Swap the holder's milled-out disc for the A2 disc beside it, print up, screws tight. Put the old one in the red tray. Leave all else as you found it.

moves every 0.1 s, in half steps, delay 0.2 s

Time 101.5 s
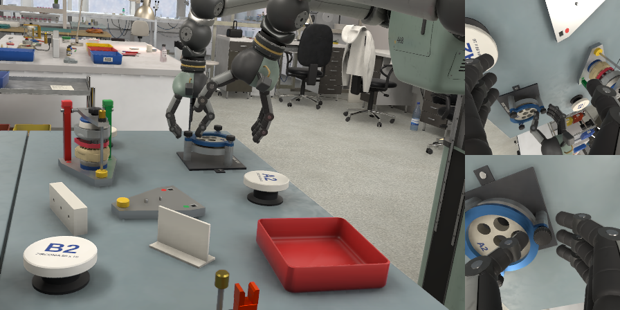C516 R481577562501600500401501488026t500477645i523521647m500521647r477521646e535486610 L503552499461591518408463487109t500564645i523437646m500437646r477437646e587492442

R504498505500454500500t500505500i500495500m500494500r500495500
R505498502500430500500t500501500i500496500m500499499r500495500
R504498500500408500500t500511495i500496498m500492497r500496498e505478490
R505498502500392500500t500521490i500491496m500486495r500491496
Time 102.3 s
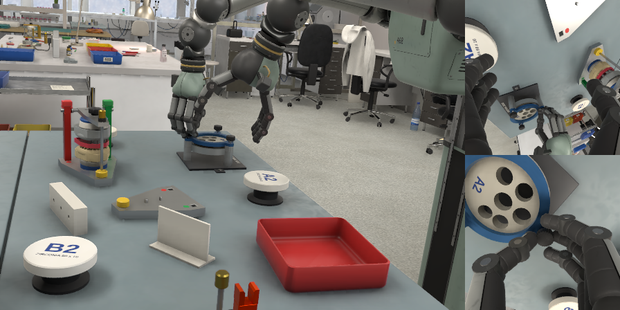C516 R481577563501600501472501404016t500486644i523505642m500520647r477505642e536479610 L503552500461591517408463487109t500564645i523437646m500437646r477437646e587492442

R507496497500386500500t500516493i500500501r500500501
R507496497500386500500t500515493i500501501m500483494r500501501e503500486
R507496497500386500500t500514494i500502501e499514492
R510496498500386500500t500513494i500502501m500485495r500502501e500512489
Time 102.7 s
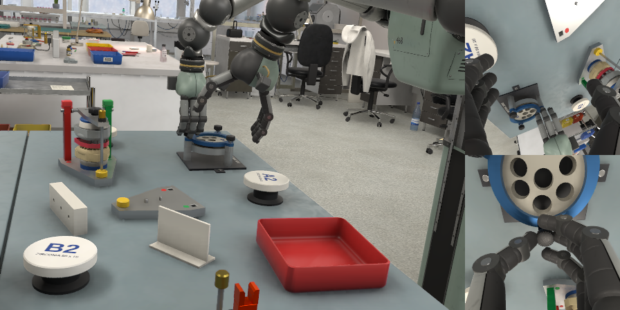C516 R480577562501600501564500423016t500485644i523504643m500519647r477505643e537475608 L503552499461591518408463487109t500564645i523437646m500437646r477437646e587492442

R510496498500390500500t500512495i500502501m500486496e502506489
R511498500500388500500t500512495i500502501m500487496r500503501e501506491
R511498500500390500500m500488496e500510494
R510498503500388500500e500510494
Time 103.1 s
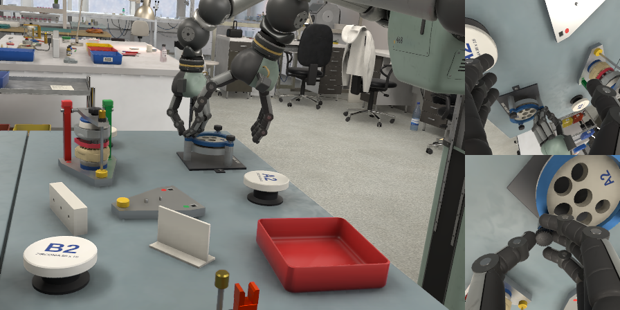C516 R480577562501600501599499486016t500484645i523506644m500518647r477507644e537475608 L503552499461591518408463487109t500564645i523437646m500437646r477437646e587492442

R510498503500386500500i500501500m500489496e500506496
R510498503500388500500e501506491
R508498503500388500500e501506491
R508498503500388500500t500514494e500506496
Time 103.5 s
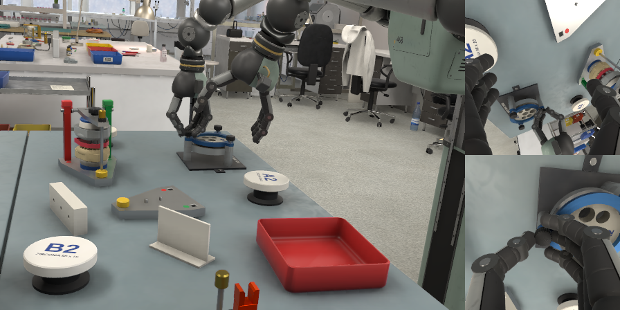C516 R481577562501600501570499572016t500484645i523507644m500517647r477508644e537475608 L503552499461591518408463487109t500564645i523437646m500437646r477437646e587492442

R508498505500390500500r500499500e500506496
R508498505500388500500t500515494e501506491
R506498504501388502500e500508494
R506498504501388502500m500488496
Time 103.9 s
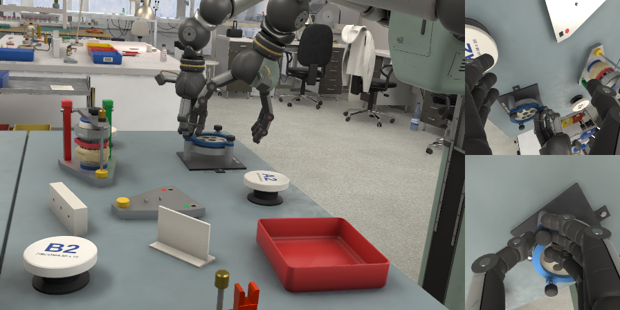C516 R481577562501600500503500600016t500484645i523508644m500517647r477508644e537474608 L503552499461591518408463487109t500564645i523437646m500437646r477437646e587492442

R507498506500390500500t500513495
R505498507500386500500t500512495r500501500
R504496505500400500500t500511495
R504496505500442500500
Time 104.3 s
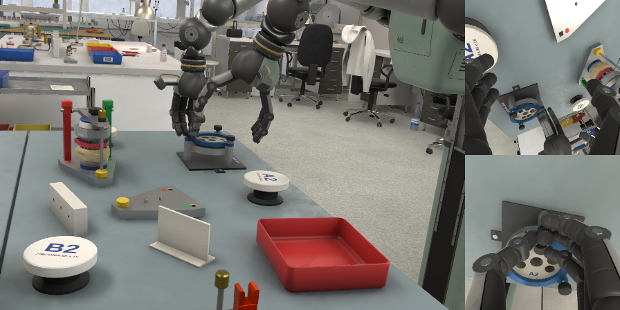C516 R481577562501600500427500568016t500485645i523508644m500519648r477507644e539471607 L503552499461591518408463487109t500564645i523437646m500437646r477437646e587492442

Rt500510496
Ri500501500
hold
Rt500506497m500491497
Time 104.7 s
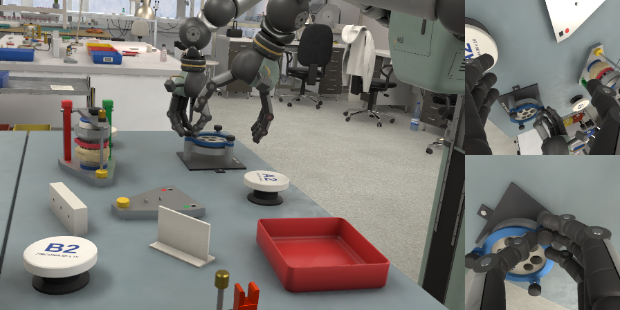C516 R481577562501600501412500547016t500485645i523508644m500519648r477508644e540469606 L503552499461591518408463487109t500564645i523437646m500437646r477437646e587492442

R501498504500504500500t500502499i500499500m500498499
R501498504500508500500t500499500i500499500m500501500
R501498504501514502500i500501500r500501500
R501498504499528503500t500499500m500501500r500502500e493520503
R501498502498552501500i500502500m500501500e488536509
R499500503498574501500t500497499i500504500m500504499r500504500e487548505
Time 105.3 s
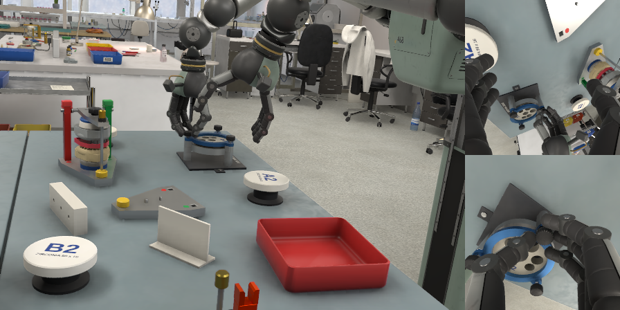C516 R481576562500600501416500554020t500483645i523508644m500520648r477509644e539470607 L503552499461591518408463487109t500564645i523437646m500437646r477437646e587492442

R500500504500594500500t500492499i500511501m500506499r500510501e488554502
R502500506500608500500t500491499i500511502m500503499r500510502
R504500505500612500500t500493500i500509502m500500499r500509502
R503498503500614500500t500498501i500506502m500498500
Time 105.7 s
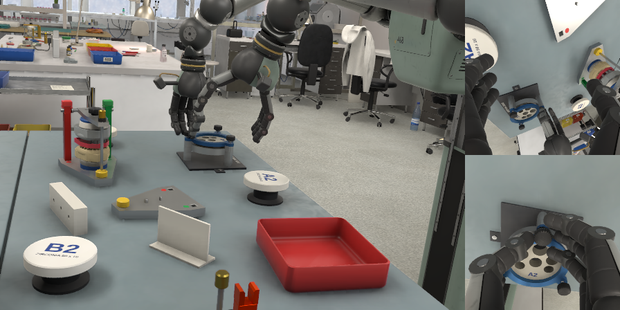C516 R481577562500600500461500592028t500479645i523515645m500524647r477515644e536479609 L503552500461591518408463487109t500564645i523437646m500437646r477437646e587492442

R503498503498614501500i500503501r500503501
R505498502498612501500
R504500505500614500500t500501500i500501500e501516487
R503500503500612500500r500501500e502508484
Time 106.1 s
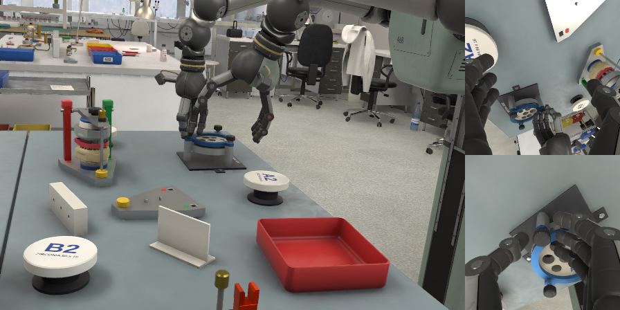C516 R481576562500600501544499590031t500475645i523522647m500523647r477521646e535485610 L503552499461591518408463487109t500564645i523437646m500437646r477437646e587492442

R503496501498612501500e504502488
R505498502498612501500
R503498503498614501500e503508490
R504500505497612499500e505502490
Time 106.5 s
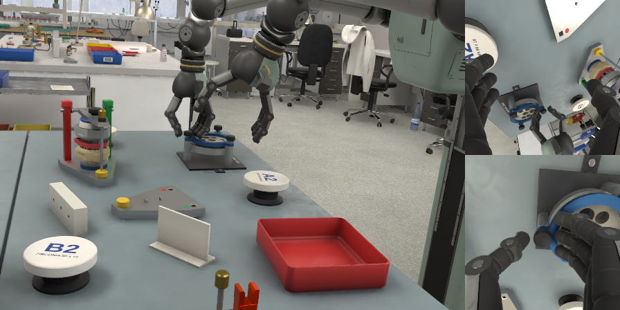C516 R481576562500600501597499526030t500475645i523522647m500523647r477522646e535485609 L503552499461591518408463487109t500564645i523437646m500437646r477437646e587492442

R503496503498612501500e503498492
R505498502500612500500e502502489
R503498503500614500500
R503498503498612501500e502506493
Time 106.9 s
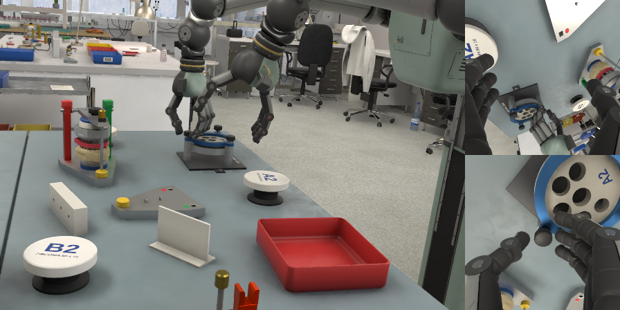C516 R481577562501600501583500445030t500475645i523523647m500523647r477522646e536485609 L503552499461591517408463487109t500564645i523437646m500437646r477437646e587492442

R506502504498612501500e501500497
R504496505498614501500e502502495
R503498503498614501500e503508490
R503498503498614501500e502504493
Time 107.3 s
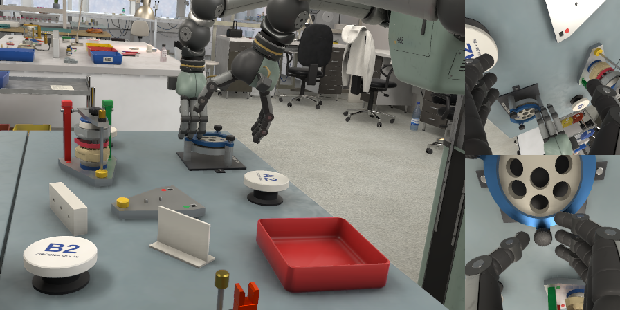C516 R481577562501600501513501401030t500475645i523523647m500523647r477523646e535485609 L503552499461591518408463487109t500564645i523437646m500437646r477437646e587492442

R505498502497614499500e502506493
R504498505498612501500e500506496
R504500505498614501500e502508495
R503498503498614501500e505506490
